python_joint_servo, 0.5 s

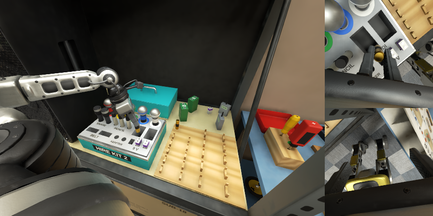R joints 117 48 -80 128 -57 101 -95, 281 -152 1166, 0 0 -100, 0 -100 0, 110. L joints 91 107 -94 123 -83 71 -14, 313 410 994, 24 -21 -95, -47 -88 8, 18. Torso joints 454. Base. Head 43 35. Camera 104 60 1344, 59 56 -58, 68 -73 0
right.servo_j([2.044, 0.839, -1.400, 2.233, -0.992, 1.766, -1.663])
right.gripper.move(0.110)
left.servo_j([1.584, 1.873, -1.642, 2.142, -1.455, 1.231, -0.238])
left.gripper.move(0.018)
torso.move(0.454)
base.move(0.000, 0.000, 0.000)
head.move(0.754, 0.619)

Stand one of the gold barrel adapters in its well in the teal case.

right.servo_j([2.046, 0.838, -1.399, 2.230, -0.990, 1.768, -1.663])
left.servo_j([1.556, 2.103, -1.665, 2.101, -1.430, 1.285, -0.784])
left.gripper.move(0.000)
torso.move(0.453)
